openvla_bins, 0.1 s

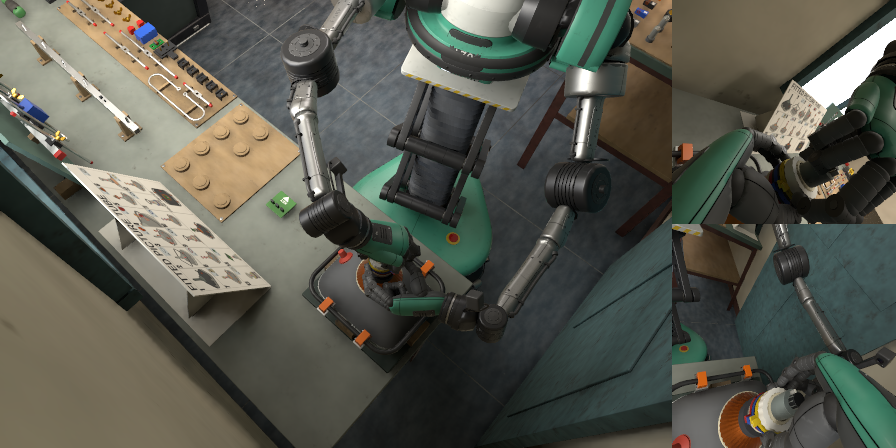R 89 56 961, 0 44 90, 100 -2 1, 54, tips 15 12 124, 24 81 125, 6 81 126, -10 40 66, -21 39 59. L 91 75 986, -46 -75 47, 87 -50 4, 44, tips 16 -18 124, 23 -77 126, 7 -77 125, -10 -43 56, -22 -42 50. Base. Camera 1152, 0 -44 -90

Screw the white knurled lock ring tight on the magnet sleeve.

128 128 129 128 128 128 125 128 133 128 128 125 128 128 125 128 128 128 128 128 128 128 128 128 128 128 128 128 79 128 128 128 128 128 128 128 128 128 128 128 128 128 128 128 128 128 128
